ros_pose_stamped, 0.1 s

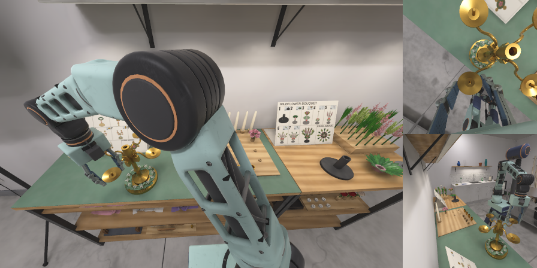R 309 458 242, 5 0 -100, 83 -56 4, 62. Base. Camera 5 131 677, 77 -3 -64, -4 -100 0
pose: {position: {x: 0.3092, y: 0.4576, z: 0.2418}, orientation: {x: 0.883, y: 0.469, z: 0.021, w: 0.013}}
gripper: {position: 0.0621}
base: {forward: 0.0000, left: 0.0000, turn_left: 0.000}

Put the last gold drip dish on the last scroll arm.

pose: {position: {x: 0.3093, y: 0.4575, z: 0.2408}, orientation: {x: 0.885, y: 0.465, z: 0.021, w: 0.013}}
gripper: {position: 0.0783}
